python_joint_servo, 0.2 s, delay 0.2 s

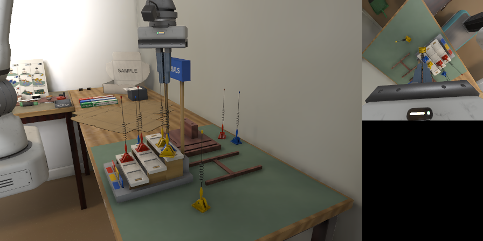R joints 38 15 95 0 69 -87, 456 -310 326, 0 0 -100, -76 65 0, 3. Torso joints 479. Base. Camera 159 -866 431, 50 80 -33, 85 -53 -1
arm.servo_j([0.663, 0.269, 1.664, -0.003, 1.206, -1.523])
arm.gripper.move(0.003)
torso.move(0.479)
base.move(0.000, 0.000, 0.000)

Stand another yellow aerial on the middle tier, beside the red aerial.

arm.servo_j([0.627, 0.117, 1.879, -0.002, 1.145, -1.795])
arm.gripper.move(0.000)
